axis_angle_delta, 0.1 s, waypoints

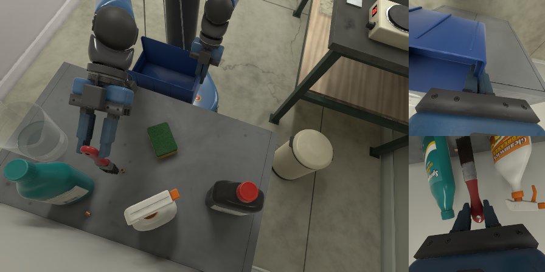R 755 -36 1133, 89 -5 -45, 7 100 2, 30. L 398 139 916, 38 -9 -92, 17 98 -3, 7. Camera 871 139 1564, -38 6 -92, -12 99 12

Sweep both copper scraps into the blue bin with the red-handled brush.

right position: -0.1 0.0 -1.8; rotation: 0.03 1.00 0.03 0.6; gripper: 0.0
left position: 0.0 -0.1 -1.8; rotation: -1.00 0.07 -0.03 0.8; gripper: 0.0
